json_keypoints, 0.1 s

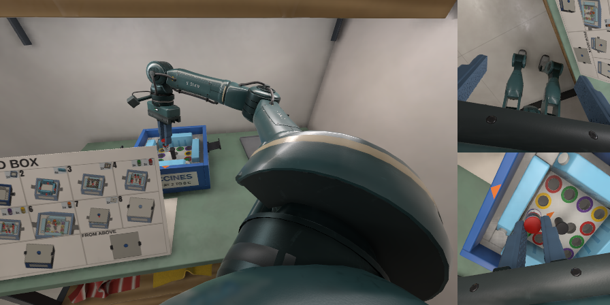R 514 -383 987, 1 20 -98, 99 -12 -1, 19. L 469 103 1190, 0 0 -100, 0 -100 0, 110. Base. Head -59 38. Camera 74 -74 1309, 41 -68 -61, -86 -51 0
{"right": {"points": [512.4, -406.7, 1104.8, 494.6, -380.6, 987.3, 533.5, -385.4, 986.9]}, "left": {"points": [469.3, 102.8, 1309.9, 469.4, 37.9, 1189.9, 469.4, 167.9, 1190.0]}, "base": [0.0, 0.0, 0.000], "head": [-1.031, 0.660]}

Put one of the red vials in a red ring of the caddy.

{"right": {"points": [547.0, -382.6, 1096.6, 533.8, -356.6, 979.2, 564.8, -360.1, 979.1]}, "left": {"points": [469.5, 103.0, 1309.8, 469.5, 38.0, 1189.8, 469.5, 168.0, 1189.8]}, "base": [0.0, 0.1, 0.000]}
